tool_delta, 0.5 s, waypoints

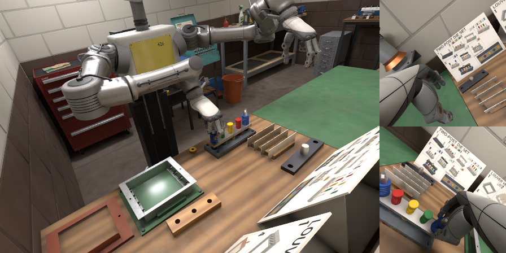R 33 443 641, 1 100 -1, 58 -1 -81, 26, tips 15 28 134, 26 70 136, 7 71 135, -11 46 60. L 353 247 745, -1 100 1, -59 -1 80, 66, tips 12 -10 134, 25 -92 135, 6 -92 136, -11 -44 71. Base. Camera 534, -7 53 85, 99 13 0

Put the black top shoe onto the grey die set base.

R468509475501500499519t499491500i500511500m500510500r500497510 L557433598501500501499t500500500i500500500m500500500r500500500 B500500500
